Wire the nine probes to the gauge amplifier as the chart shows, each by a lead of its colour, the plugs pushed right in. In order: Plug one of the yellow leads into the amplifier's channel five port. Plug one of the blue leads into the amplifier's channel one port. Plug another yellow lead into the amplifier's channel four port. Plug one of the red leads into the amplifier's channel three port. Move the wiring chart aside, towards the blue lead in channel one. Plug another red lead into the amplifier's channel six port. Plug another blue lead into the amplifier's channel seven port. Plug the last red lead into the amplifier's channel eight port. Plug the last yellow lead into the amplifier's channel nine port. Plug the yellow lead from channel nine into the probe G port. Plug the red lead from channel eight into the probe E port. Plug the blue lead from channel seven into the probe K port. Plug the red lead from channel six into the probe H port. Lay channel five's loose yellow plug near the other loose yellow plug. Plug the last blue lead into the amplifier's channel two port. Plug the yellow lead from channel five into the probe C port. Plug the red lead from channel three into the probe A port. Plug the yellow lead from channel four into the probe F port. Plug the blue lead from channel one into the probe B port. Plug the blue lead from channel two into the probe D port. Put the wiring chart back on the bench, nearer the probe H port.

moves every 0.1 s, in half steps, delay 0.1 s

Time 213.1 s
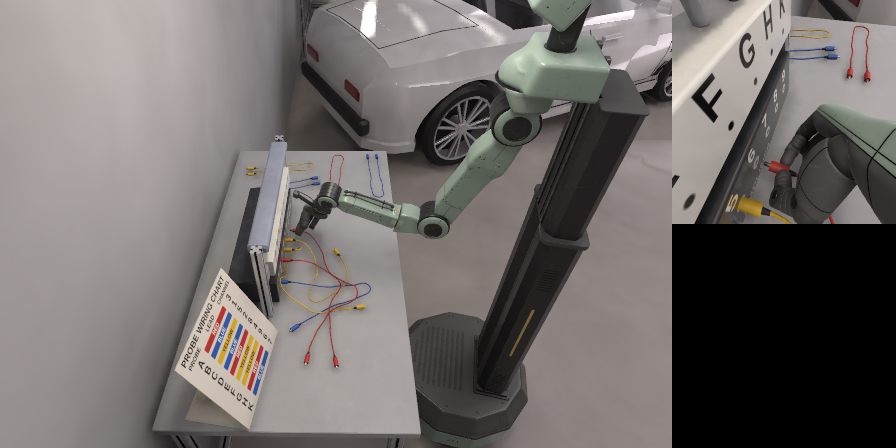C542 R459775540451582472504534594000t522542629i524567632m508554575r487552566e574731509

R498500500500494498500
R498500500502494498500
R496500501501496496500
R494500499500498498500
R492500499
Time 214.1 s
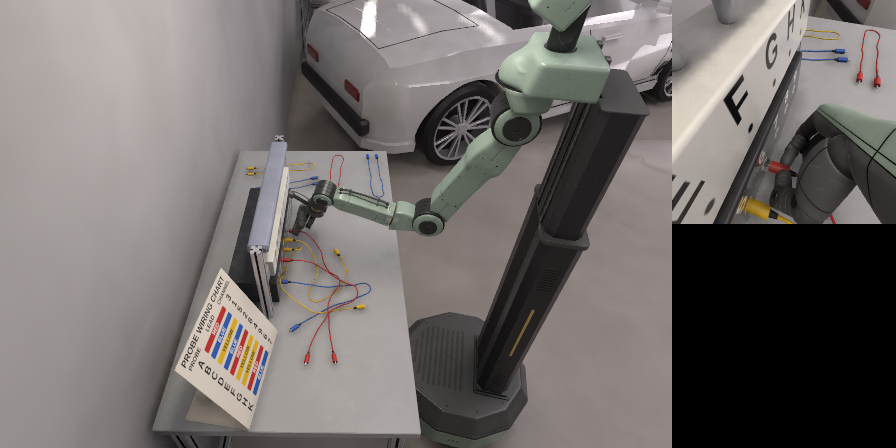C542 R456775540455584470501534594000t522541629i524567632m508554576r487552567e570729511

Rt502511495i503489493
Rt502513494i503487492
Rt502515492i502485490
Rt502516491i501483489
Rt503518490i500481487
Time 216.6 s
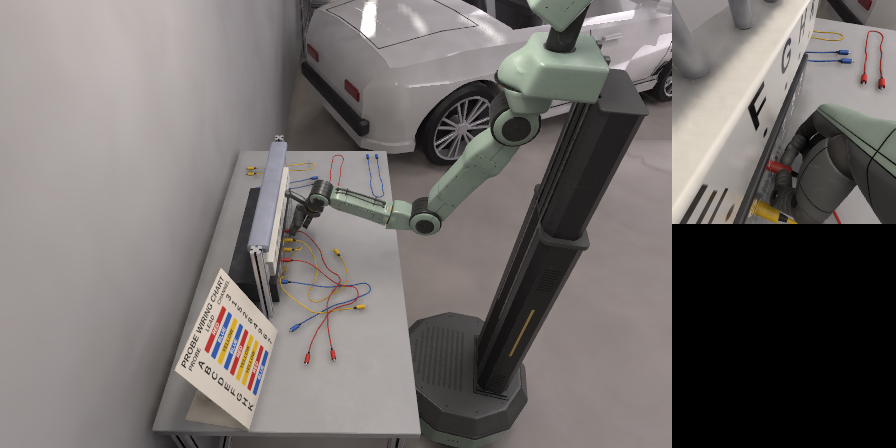C542 R454774540454584470501534594000t522542629i524567632m508554576r487552567e567728511

hold
Rt502511495i502489494
R504498499t500501499i500499499
Rt500499500i499500500
R506500499t500499500i500501500
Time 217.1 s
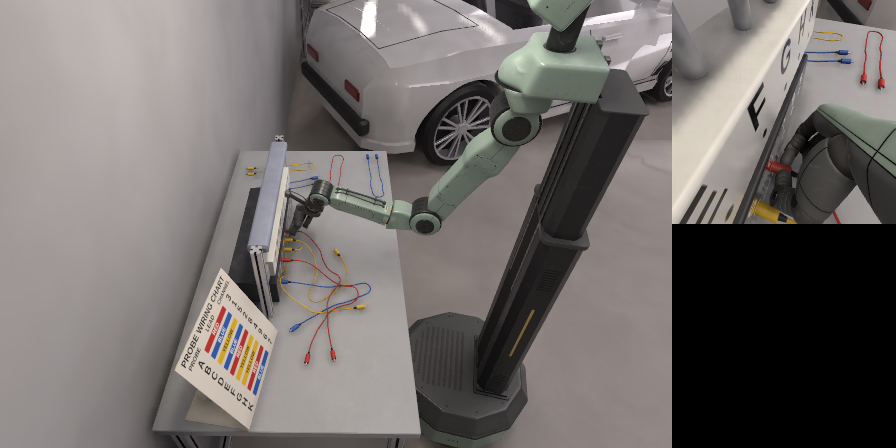C542 R454774540454584470501534594000t522541629i525568632m508554576r487552567e567728511

R508498499t500499500i500501500
R514492498t500498500i500501500
R525480504t500495500i499504499
R535468515502500500500t500496500i499507498m500499506r500498505
R540464532504500499500t500500499i500503499m500499507r500499506
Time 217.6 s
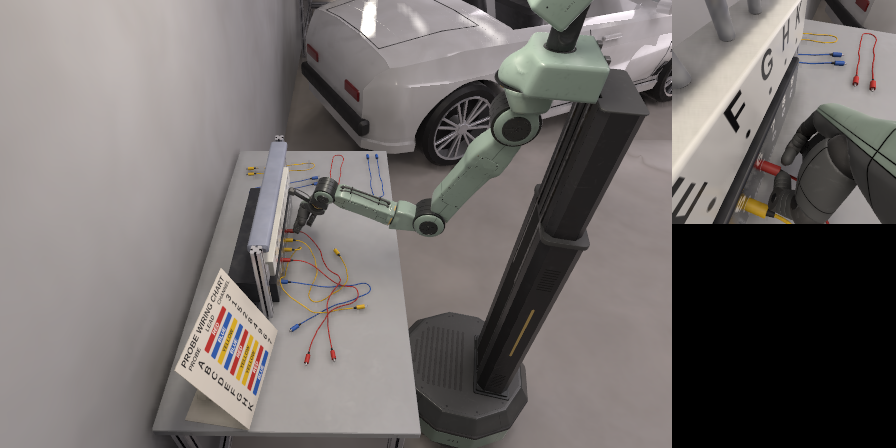C542 R458771541454584470501534594006t522538629i524571632m508554576r487552568e570729511

R534468557508500501500t500498500i500503500m500500507r500499506
R523474579510500500500t500495500i499504500m500500507r500499506
R519480592512500500500t500496500m500499506r500498505
R518486596514502500500t500499500r500499504
R522492598516504499500m500500502
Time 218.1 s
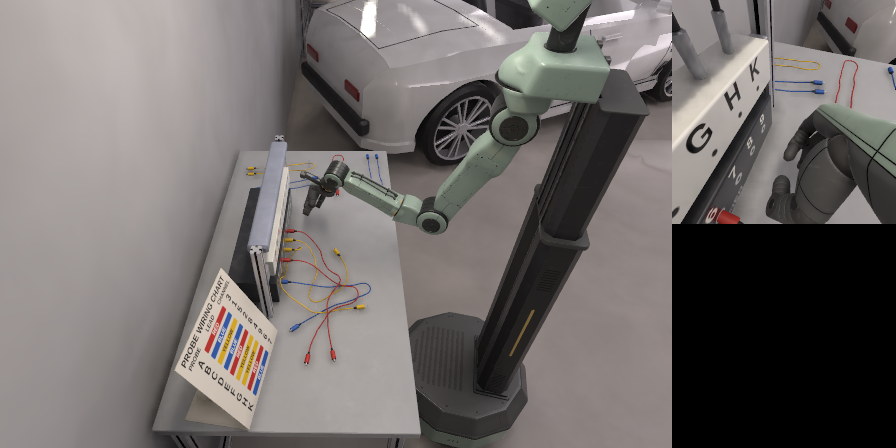C542 R466763561454586478501525597013t522533629i523578631m508552588r487549578e574731514

R524498599518502501500
R524502597518502501500r500500501
R526506597518504501500
R526510597518504501500
R526510595518502501500
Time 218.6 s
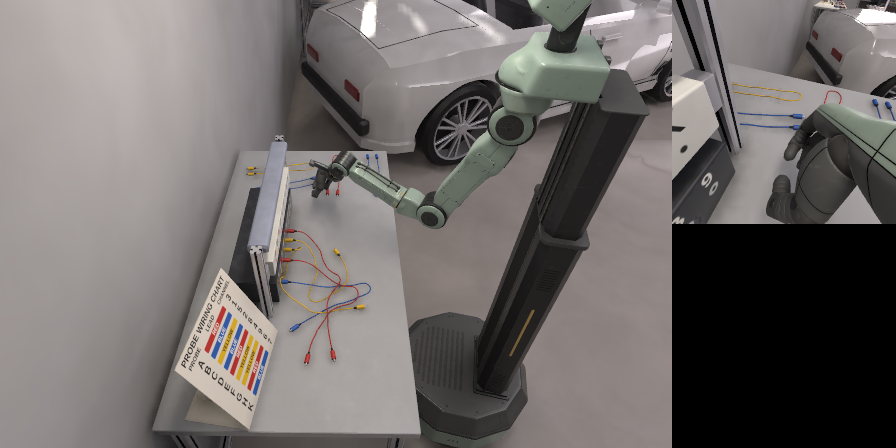C542 R473764589454588493503509600012t522534629i523579631m508553589r487549580e576730521

R526510595518502499500
R524514595516504499500
R524516593516504501500
R520518584516502501500
R510522563512502500500
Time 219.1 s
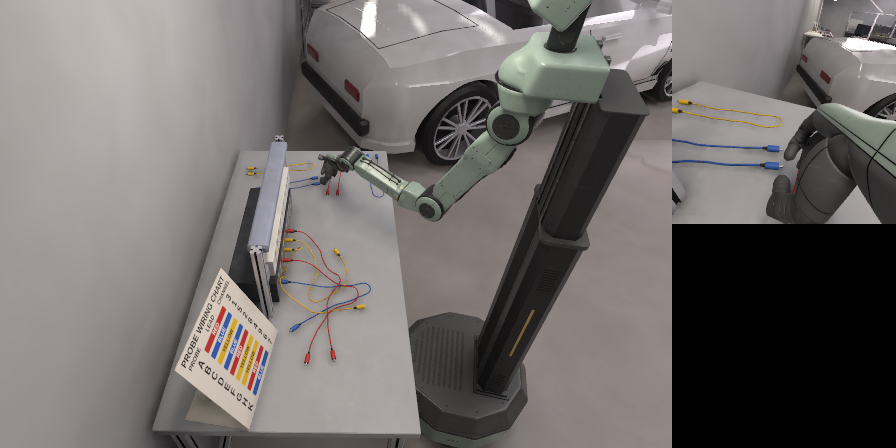C542 R480768616454588507504494600012t522534629i523579631m508553589r487549580e577729528

R501526540508502501500
R493526519
R491520506
R494510499
hold
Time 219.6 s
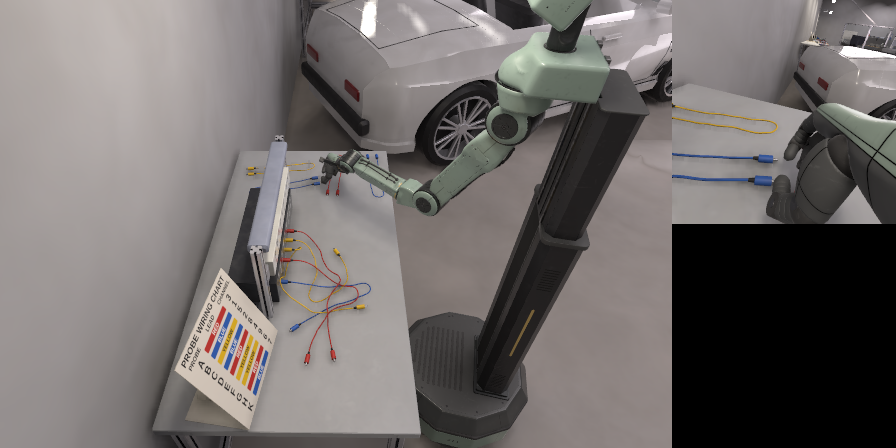C542 R480774624454588511505490599012t522534629i523579631m508553589r487549580e575727532

hold
R492510501500504500500
R484522503500508500500
R476538504500510500500
R472548505500510500500
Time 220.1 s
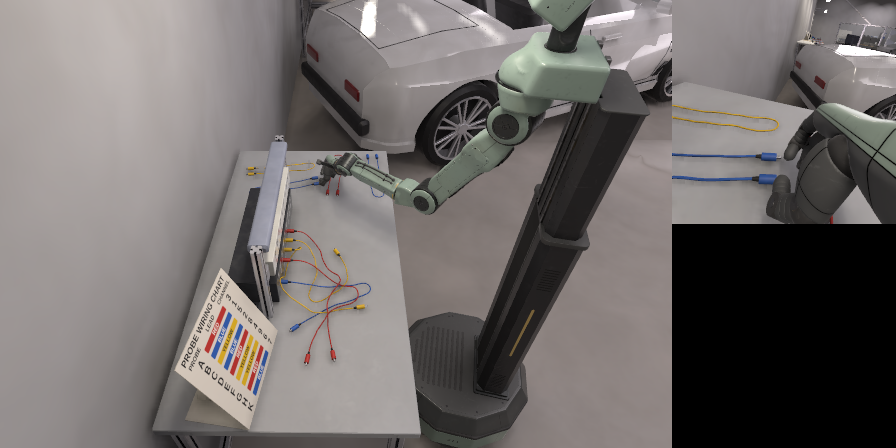C542 R477777625454588513509490599012t522534629i523579631m508553589r487549580e572726533

R480542503
R492530501
R498514500
hold
hold
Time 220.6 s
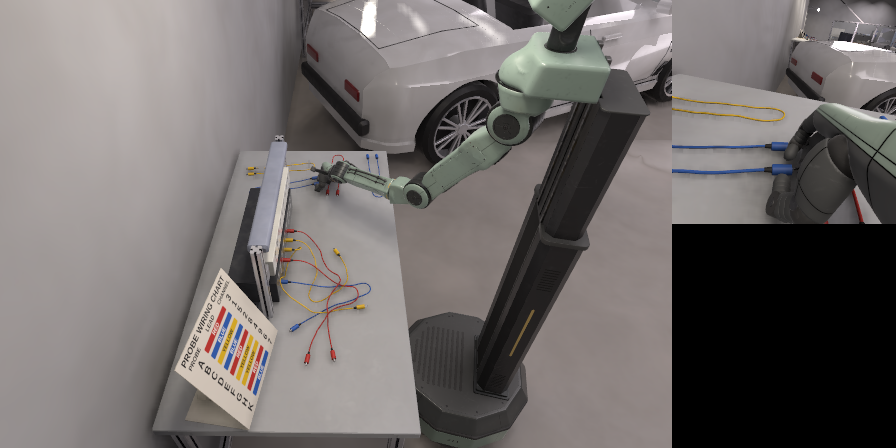C542 R474785625454588515512490599012t523535628i523579631m508553589r487549580e566722536

Rt499500501i500498500
Rt500504501i501495500
Ri501495500
Ri501494499
Ri500495500
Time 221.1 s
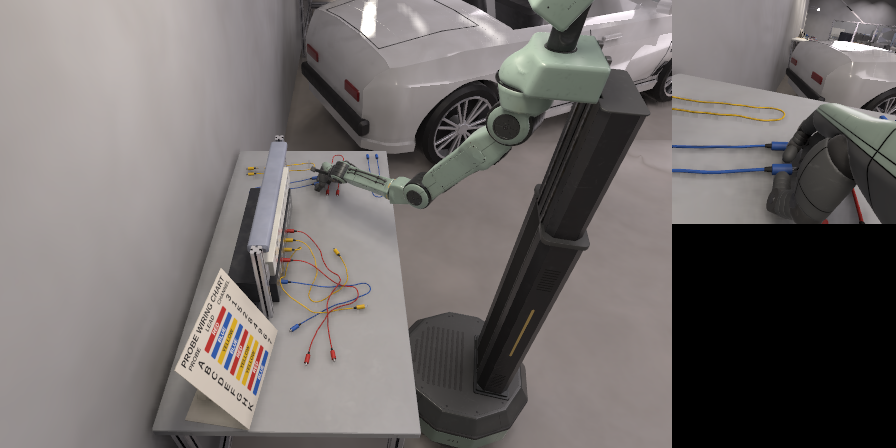C542 R474785625455588515512490599006t523538628i524574631m508553589r487549580e566722536

Rt499501500i500495500
Rt499502500i501495500
Rt499500500i500499500
Rt500505498i501494497m500500499r500500498
Rt500512494i502488493m500500496r500500496
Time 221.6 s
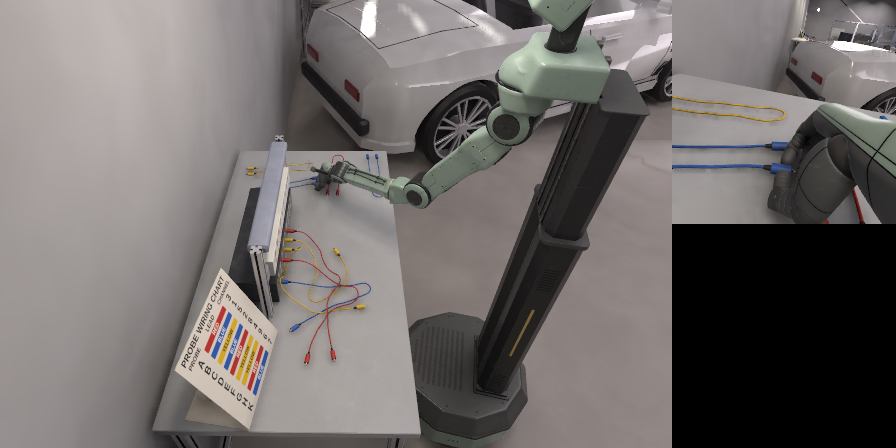C542 R473785625455588515512490599002t523540628i524569631m508553589r487549580e566722536

Rt501517491i503484490
Rm500500496r500500497
Rt501519491i503483490m500500496r500500497
Rm500500496r500500497
Rt501516492i501484491m500500496r500500497
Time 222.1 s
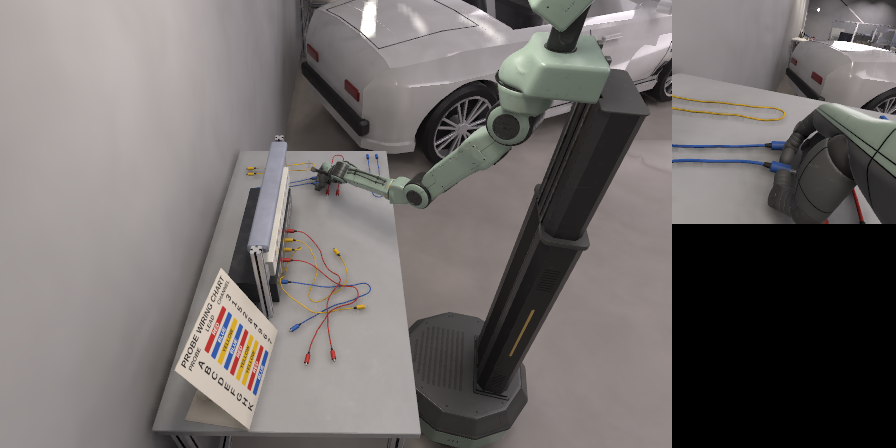C542 R474785625455588515512490599000t523541628i526567631m508553583r487549574e566722536

R500504502500502500500t502518490i503482489m500500496r500501497
Rm500500496r500501497
R500502500r500501497
R500500500m500501498r500501497
R500494500
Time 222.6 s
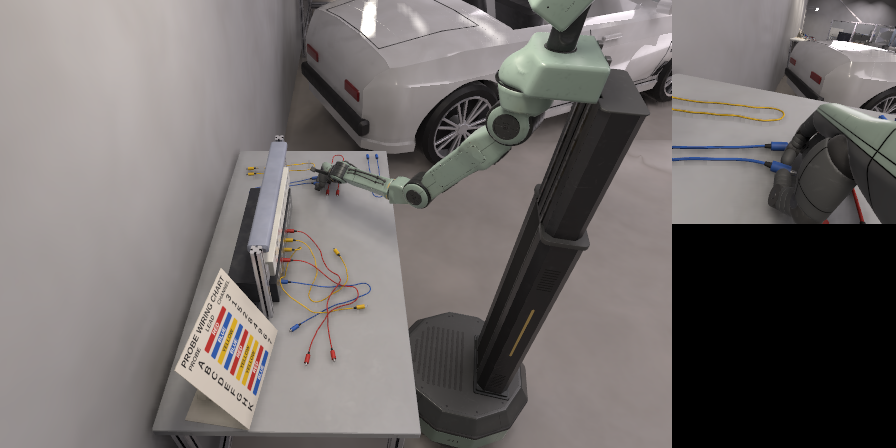C542 R474785626455588515513490599000t524542628i525567631m508553577r487550569e566722536

R500486498
R500480498t501514493i503486492m500501499r500501499
R500480500t500510495i502490494m500501498r500502498
R500488500t500508497i502492496r500501499
hold
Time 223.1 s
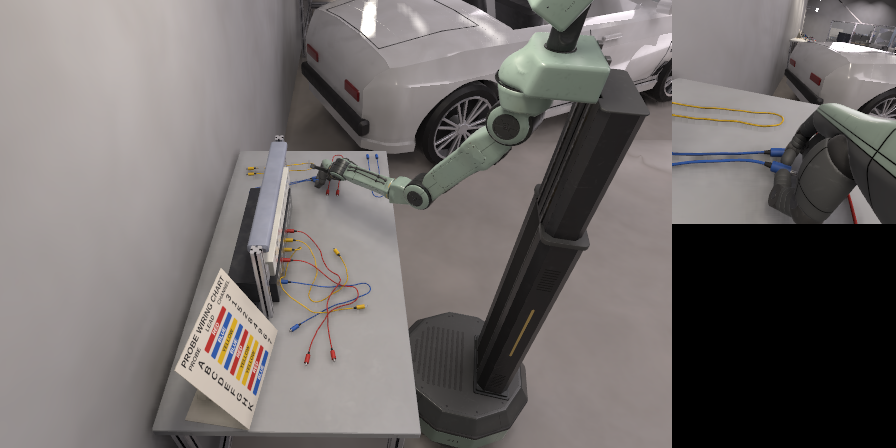C542 R474781626455588515513490599000t523541628i525567631m508555575r487552566e567722535

Rt500508496m500500501
hold
hold
R507496491
R513494480
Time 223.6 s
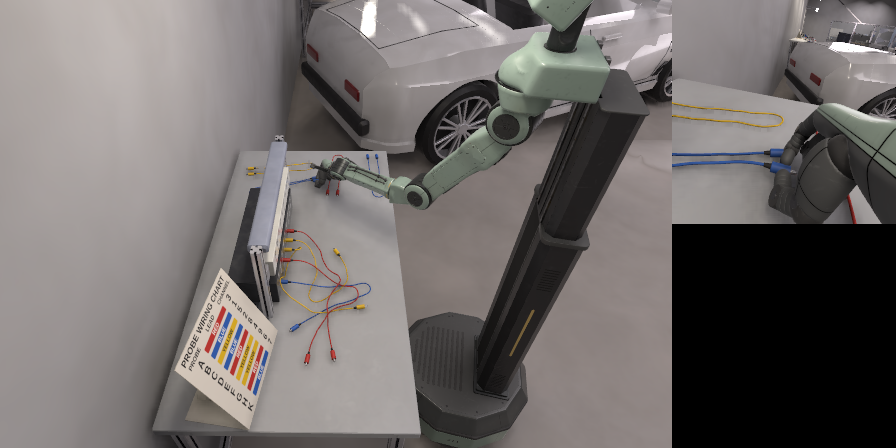C542 R474781625455588515513490599001t523541629i526567631m508555575r487552566e567722535

R520492464500508500500
R526492451500516500500
R531494442502520500500t501509495i501491495r500500501
R532494438500522500500t501511494i501489494
R534496438500522500500t502513494i502488493
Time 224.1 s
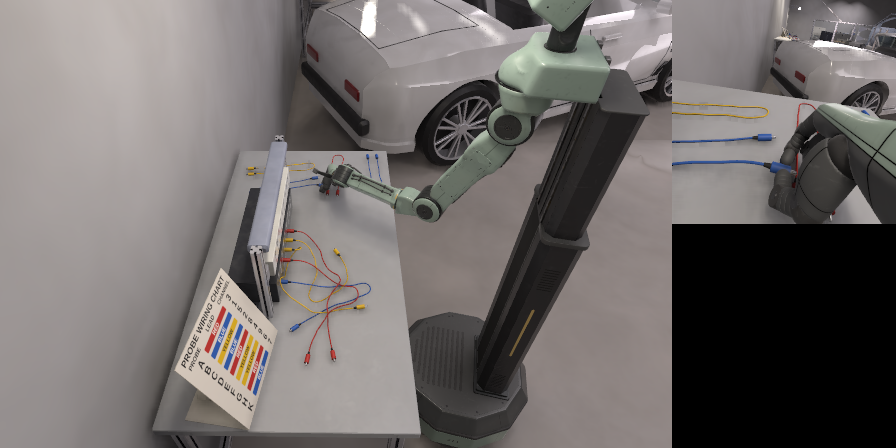C542 R481779613457588521525489596001t523541629i525567631m508555575r487552567e574728526

R534500438500522500500t502515492i503486491
R534502438500520500500t502517491i503484490
R534502438500520498500t502518490i503483489
R534504438500520498500
R532504438498520500500
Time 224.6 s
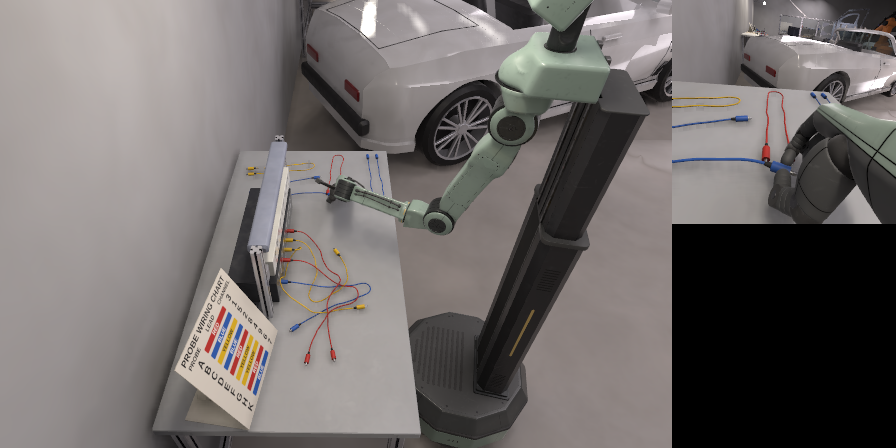C542 R491779596462588530544489589000t524541629i525567631m508555575r487552567e581733516

R534506438498520500500
R534506438500522498500
R534508438500522498500
R533510440500522500500
R531512442498524498500
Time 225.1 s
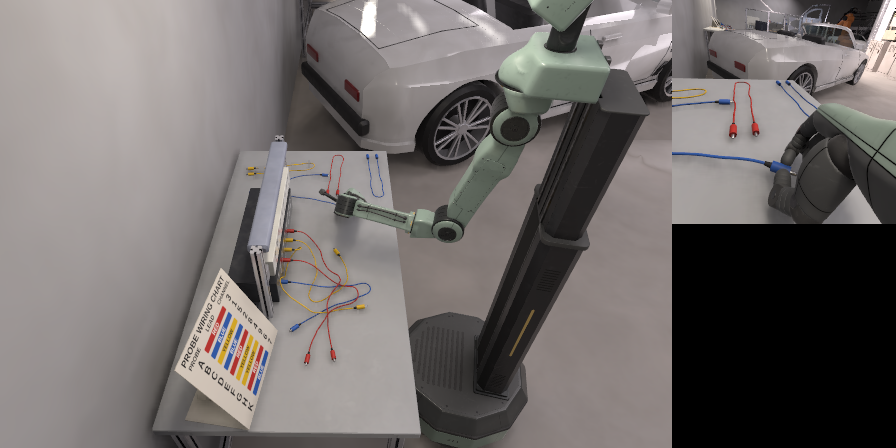C542 R501780579468587537561489579000t524541629i525567631m508555575r487552567e586735509

R528512447498526498500
R519512458500524500500
R515514469500520500500
R511514480498514498500
R506514487t502514493i503487492
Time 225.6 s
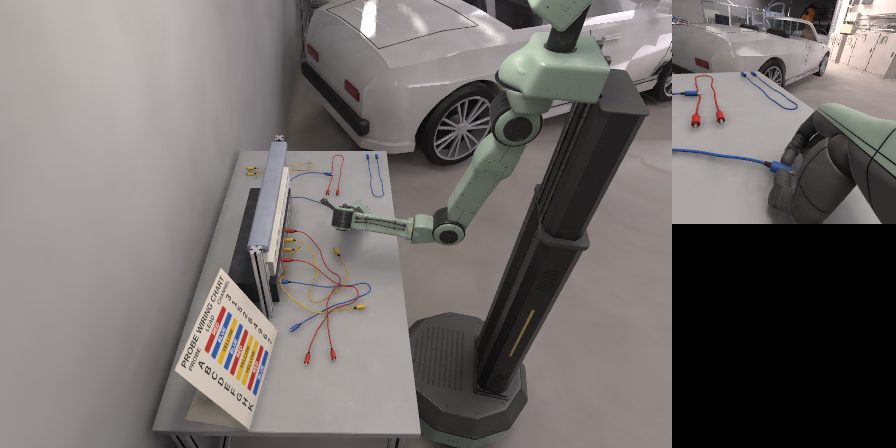C542 R508784567476587543576489564000t524541629i525567631m508555575r487552567e585735506

R503510493t500505498i501495498
Rt500499500i499500500
Ri498501500
Rt500499500i499501500
Rt500499500i500501500
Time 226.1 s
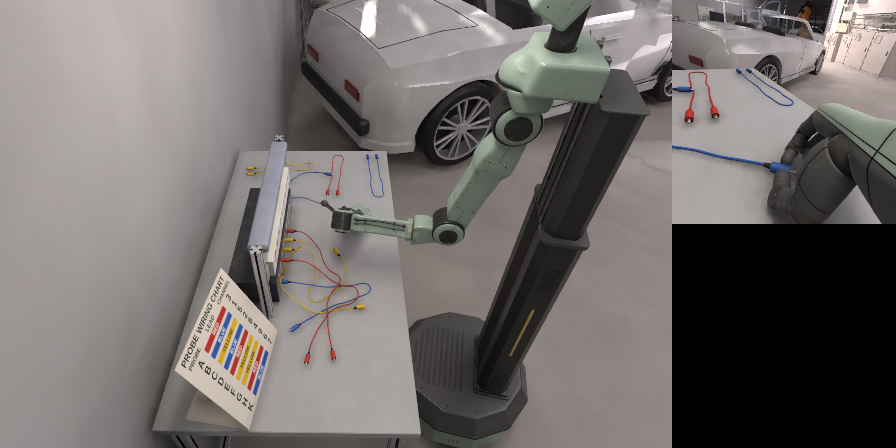C542 R508785566477588542577489563002t524540629i525568631m508555575r487552567e585735506

Rt500496500i500503500
Rt499492501i499509499m500499504r500498503
Rt498489501i498511499m500499507r500497507
Rt498490501i499507500m500500507r500497508
Rt498492501i500502500m500500507r500499507
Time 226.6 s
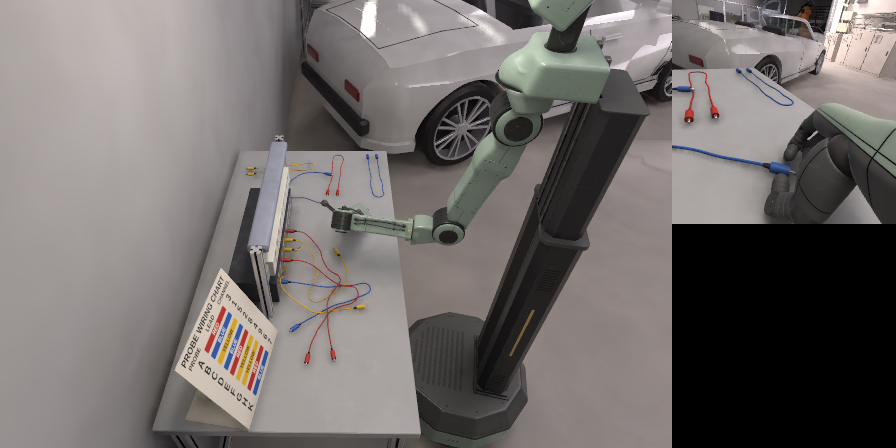C542 R508785566477588542577490563014t524533628i523579630m508554581r487549572e585735506

Rt498495501m500499506r500500505
R500502500t498497500i500499500m500499505
R500496500t498498500m500499503r500500502
R500486500t498499500
R502466498t500502501
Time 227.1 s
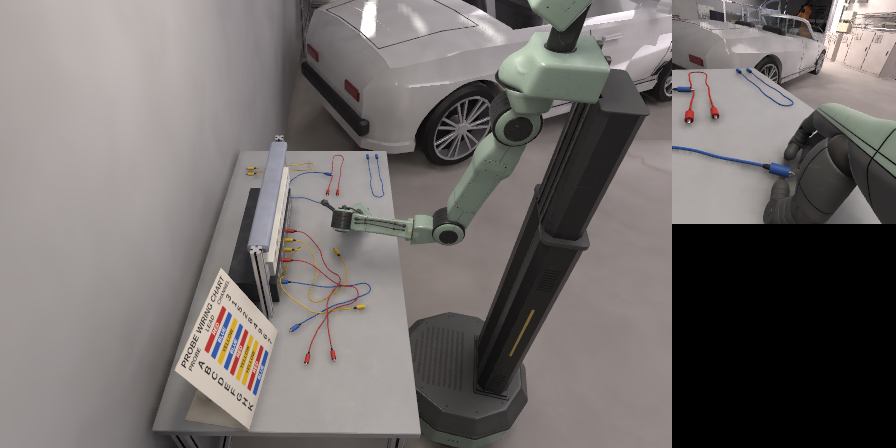C542 R508784566477588542577490563019t521528628i523579631m508552589r487549579e585735506

R503450495t501505501
R503446493t501506500
R503450491
R503464493t500502500
R501478496
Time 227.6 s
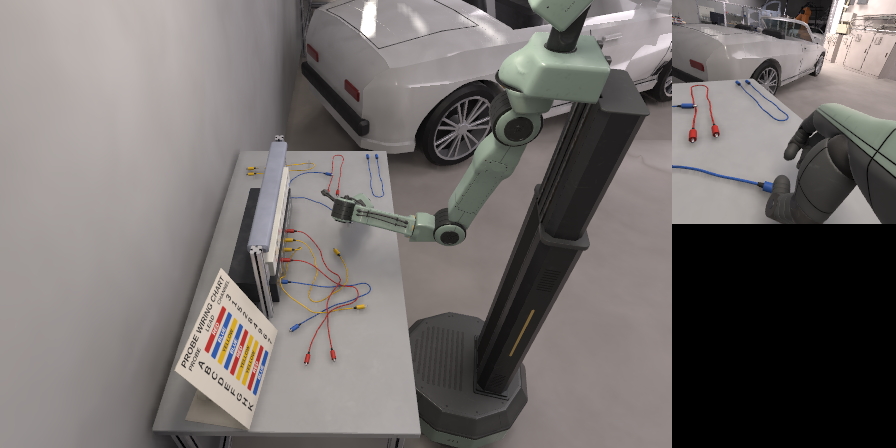C542 R509771564477588542577490563013t522534628i523579631m508552589r487549579e586735506

R500490498
hold
hold
R500488500
R500476502
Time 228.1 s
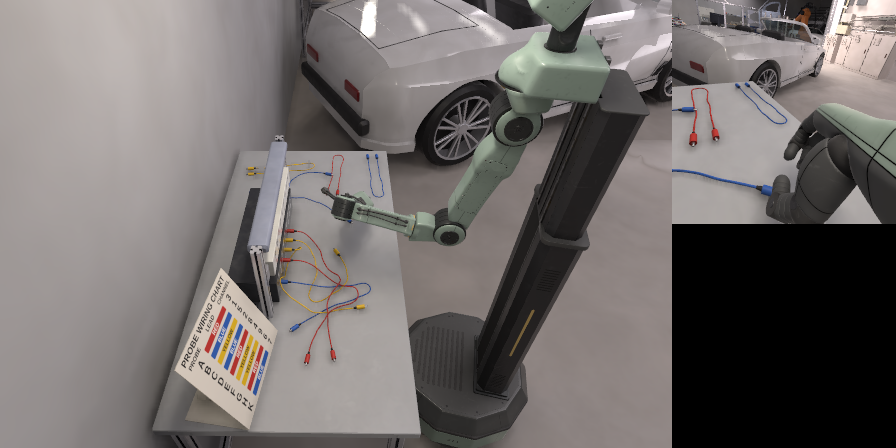C542 R509769564477588542577489563012t522534629i523579631m508552589r487549579e586735506

R497470507498494500500
R494472511494484499500
R490482516491472497500
R489492522489460498500
R486496525490450500500
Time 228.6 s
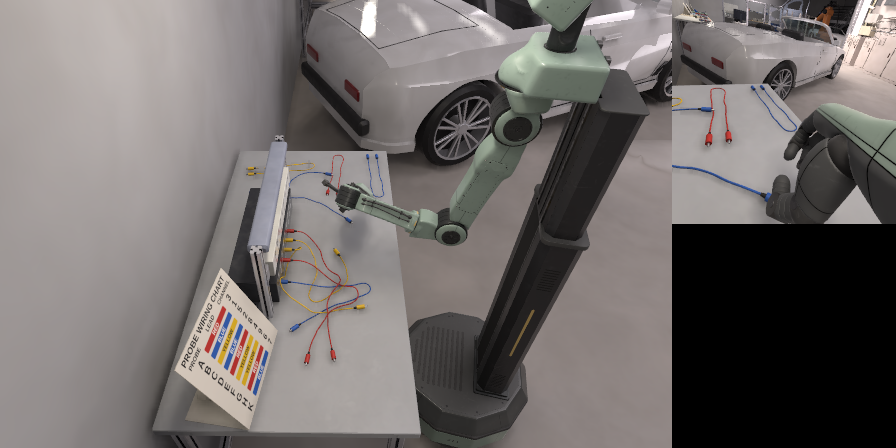C542 R507763566472590533565492576012t522534629i523579631m508552589r487549579e587735506

R485498523490446500500
R487498518492444499500
R486498516494444499500
R488498514494444499500
R488498512492442499500
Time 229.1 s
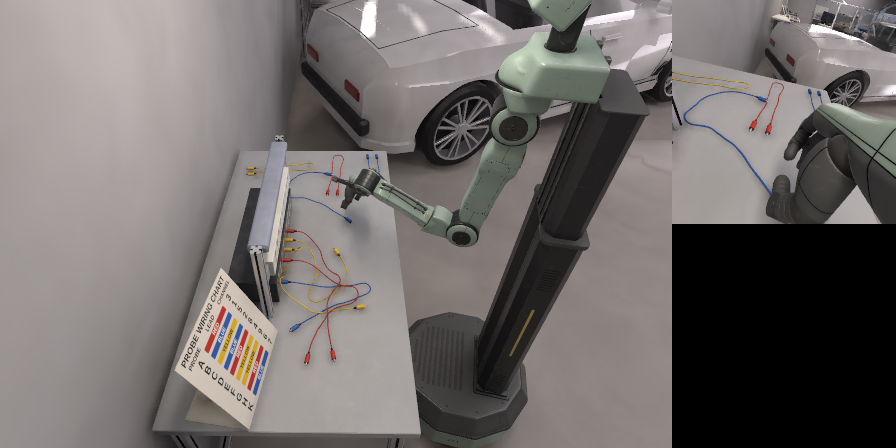C542 R503763571464593507518500598012t522534629i523579631m508552589r487549579e598737507

R490498512492442499500
R488498514492444501500
R488500514492444501500
R488502514492444501500
R488504514492444501500
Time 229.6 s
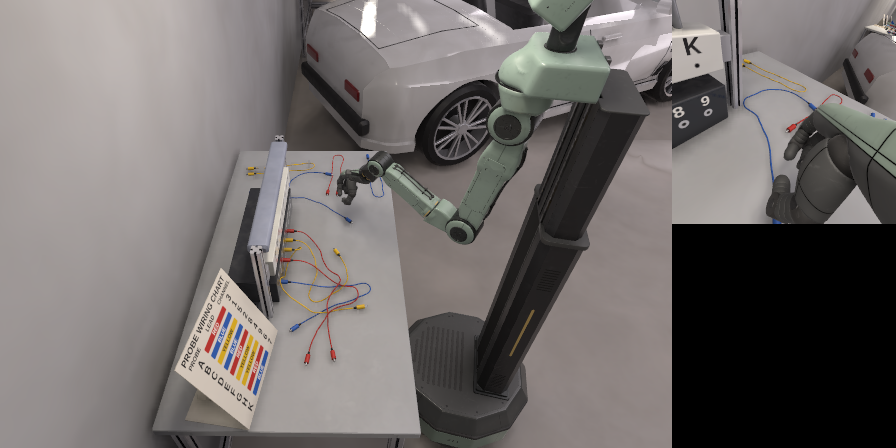C542 R500762573469593480464508593012t522534629i523579631m508552589r487549579e599737510

R490504516492444503500
R492508513491444506500
R492510513491444506500
R494512511493444505500
R496514511493444505500
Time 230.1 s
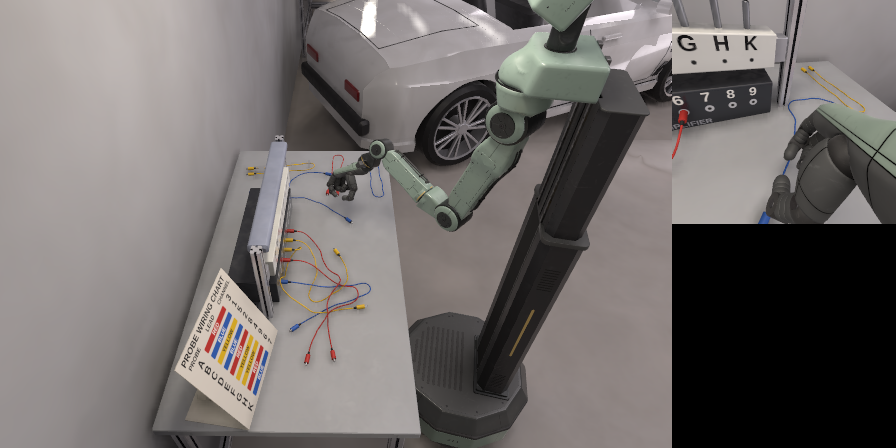C542 R498764576482590460421511560012t522534629i523579631m508552589r487549579e592734522

R497514509493444505500
R497514509493444505500
R499516508495444505500
R501514506497444505500
R500512502497444505500
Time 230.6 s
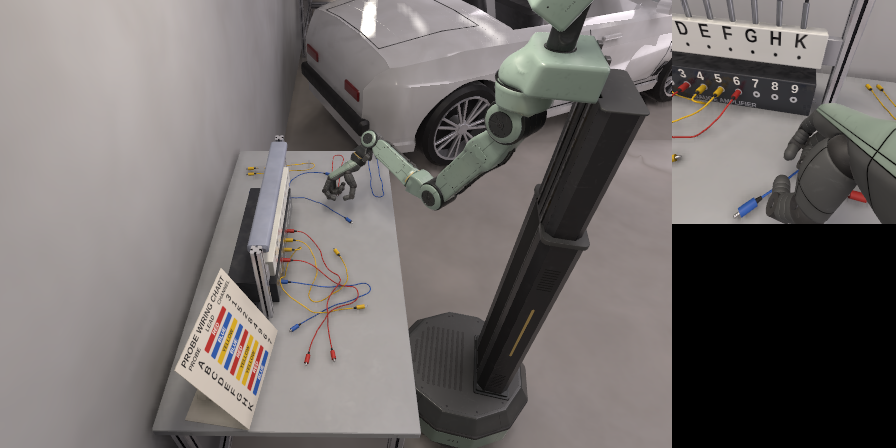C542 R498769578503587450401509509012t522534629i523579631m508552589r487549579e581727539

R502510498497444505500
R505506493495446505500
R506504489495450505500
R508506487495460505500
R510510486495472505500
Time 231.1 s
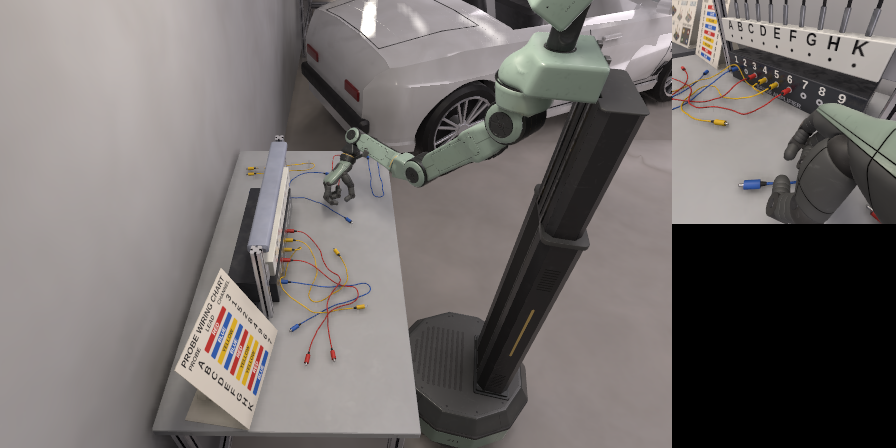C542 R500771576524585453409503458012t522534629i523579631m508552589r487549579e568714553

R510514486498484502500
R508516487500494502500
R505512491500498500500
hold
hold
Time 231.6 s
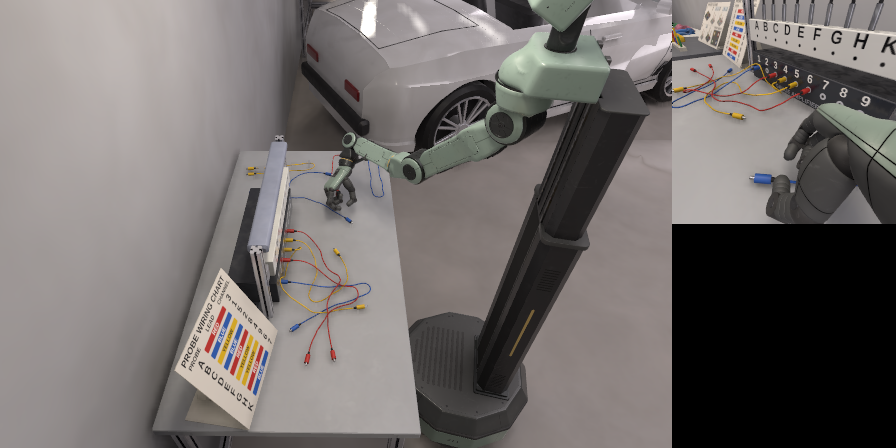C542 R502774573527585455414500449012t522534629i523579631m508552589r487549579e566711555

hold
R505508493500498500500
R510520484
R514536473500496500500
R515546469500494500500
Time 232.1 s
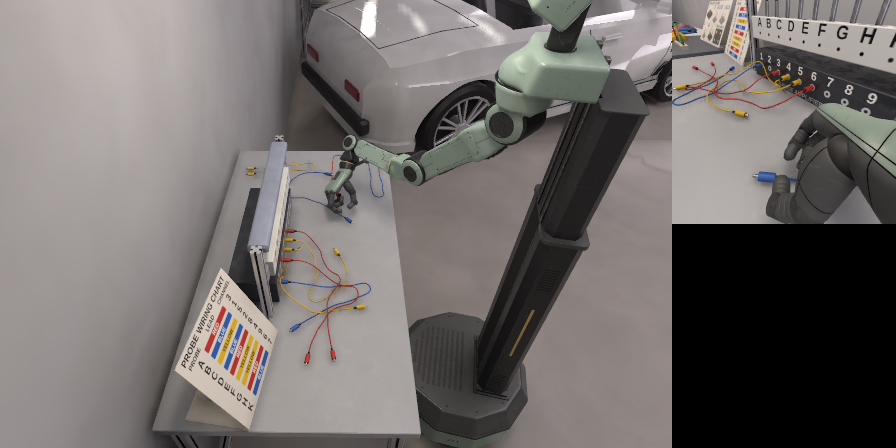C542 R504777571528585455415500448012t522534629i523579631m508552589r487549579e566712554

R513542478
R507530491
R502516500
hold
R500502500
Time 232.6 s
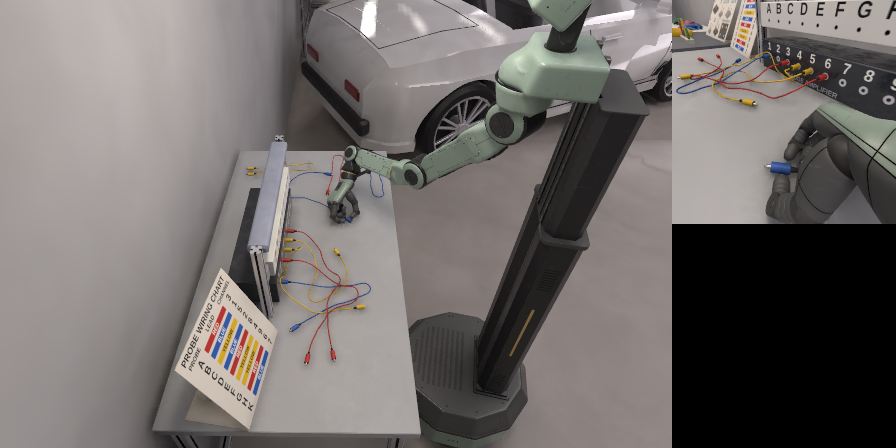C542 R506786567529585456416500446012t522534629i523579631m508552589r487549579e567714551

Ri500498500
Rt500504500i501495500
hold
Rt500504500i501495500
Ri500495500
Ri500495500
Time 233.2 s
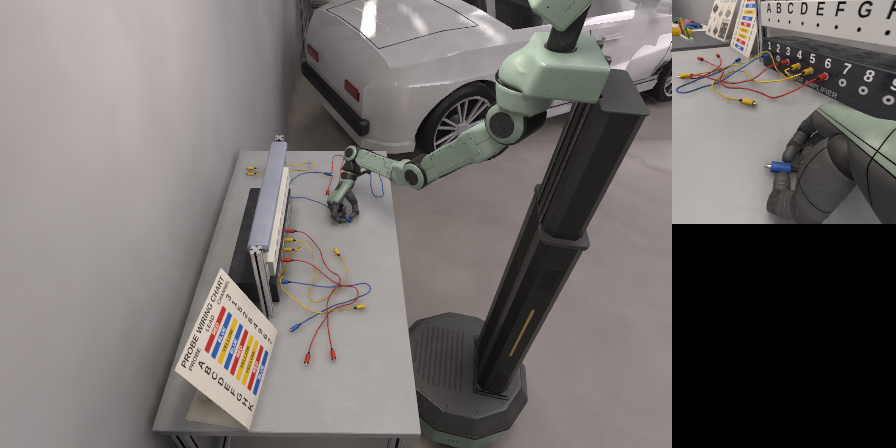C542 R506786567529585456416500446006t523538629i524573631m508552589r487549579e567714551

Rt499502500i500495500
Rt500503500i501495500
Rt500503499i501496498
Rt501511495i502489494m500500497r500500497
Rt501518491i503483490m500500496
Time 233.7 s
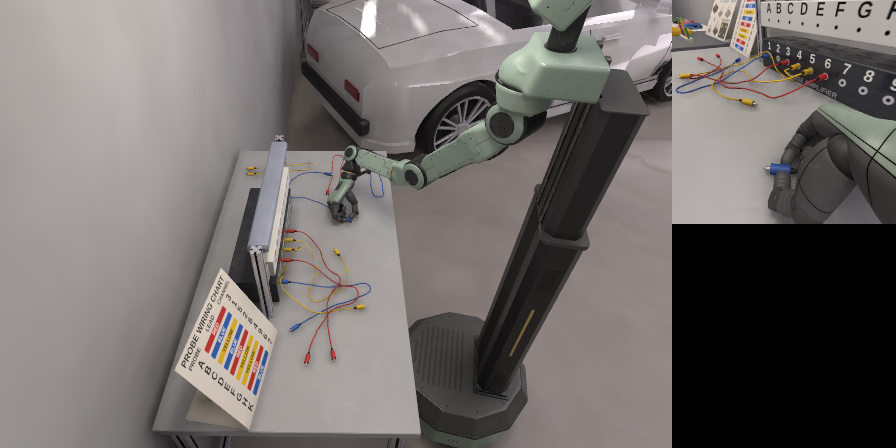C542 R506786567529585456416500446002t523539629i525568631m508552589r487549579e567714551

Rm500500496r500500496
Rt501518491m500500496r500500497
Rt502519490i503483489m500500496r500500497
Rm500500496r500500497
Rm500500496r500501497
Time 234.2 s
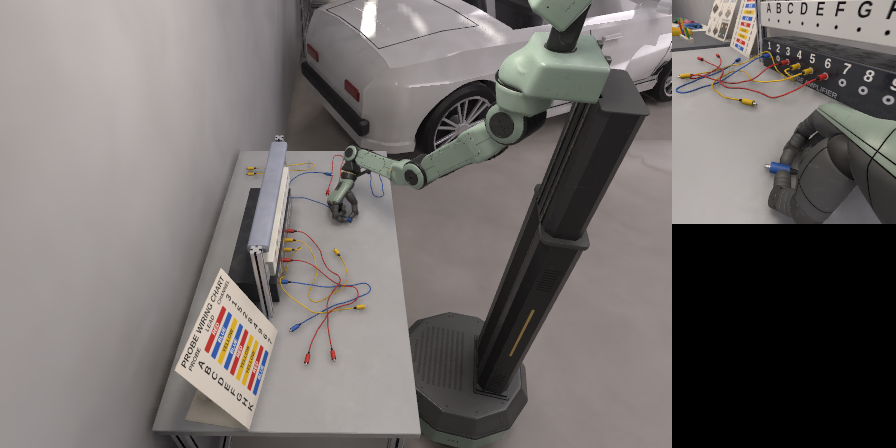C542 R506786567529585456416500446000t523541629i525566630m508552583r487549574e567714551

hold
Rm500500497r500501497
hold
R500500500m500501498r500501497
R500498500
